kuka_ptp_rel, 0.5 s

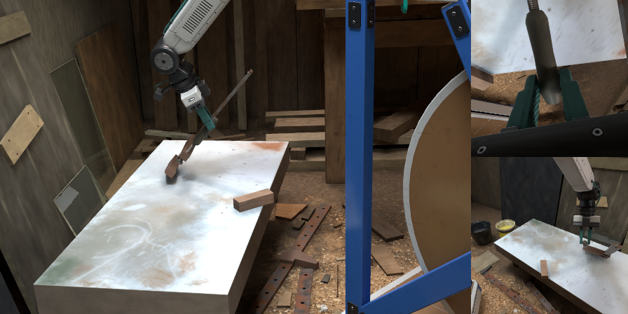R joints -21 100 35 -24 63 -19, 913 138 428, -11 -43 -90, 82 -55 16, 23. Camera -409 1083 920, 74 -58 -34, -63 -77 -6

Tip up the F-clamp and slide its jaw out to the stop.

PTP_REL {A1 0.23, A2 -14.74, A3 25.78, A4 -8.49, A5 -9.26, A6 5.51}
GRIP(0.4)
